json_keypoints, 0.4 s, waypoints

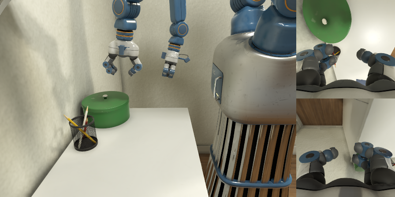R 379 -150 135, 26 17 -95, -2 98 17, 30, tips 0 -27 108, 15 26 110, -16 26 110. L 547 105 226, 16 -1 -99, -99 0 -16, 44, tips 0 34 108, 15 -33 110, -15 -33 110. Camera 386 840 424, 9 -92 -39, -100 -8 -4
{"right": {"points": [347.9, -170.6, 249.4, 379.5, -174.4, 131.1, 378.4, -125.6, 139.6], "thumb": [0.0, -26.6, 107.7], "index": [15.0, 25.6, 109.6], "middle": [-15.6, 25.5, 109.6]}, "left": {"points": [528.1, 106.4, 344.4, 515.2, 104.8, 220.8, 578.9, 104.7, 231.0], "thumb": [0.0, 34.1, 108.2], "index": [15.3, -32.7, 109.6], "middle": [-15.3, -33.2, 109.8]}}

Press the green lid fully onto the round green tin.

{"done": true}
